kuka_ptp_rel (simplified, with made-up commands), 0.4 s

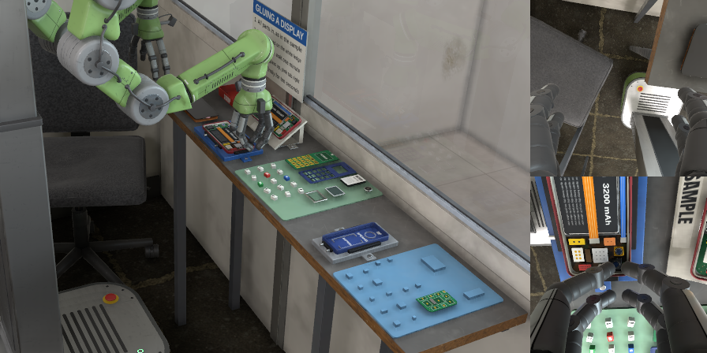R joints -6 -19 51 78 125 141 132, 446 -157 36, 0 0 -100, 100 0 0, 6, tips 18 -11 147, 18 11 147, -18 11 147, -18 -11 147. L joints 23 -40 66 87 63 -151 136, 352 314 78, 0 0 -100, 12 -99 0, 126, tips 18 74 147, 18 -74 147, -18 -74 147, -18 74 147. Torso joints 736. Base. Camera -406 -1742 961, 43 76 -49, 88 -47 5

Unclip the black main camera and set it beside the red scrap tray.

R: PTP_REL {A1 0.04, A2 0.14, A3 -1.16, A4 0.41, A5 0.84, A6 -1.12, A7 0.79}
R: GRIP(6.3)
L: PTP_REL {A1 -0.07, A2 0.17, A3 -0.03, A4 -0.19, A5 -0.03, A6 0.01, A7 0.05}
